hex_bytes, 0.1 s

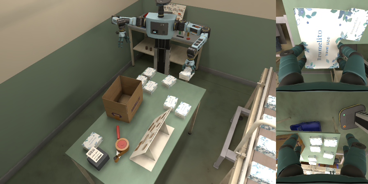R -204 987 1671, 6 98 -19, 57 13 81, 112, tips 19 -68 130, 19 68 130, -19 68 130, -19 -68 130. L 423 1139 1363, -3 100 -7, -81 2 58, 67, tips 18 41 131, 19 -42 132, -19 -43 131, -19 44 131. Base. Camera 1338, -4 72 70, 100 6 0

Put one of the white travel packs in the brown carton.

8008008008008008000048008008008008008008008008008008008007E487576D8048338E689E800800800800800800800800800800800800800800800
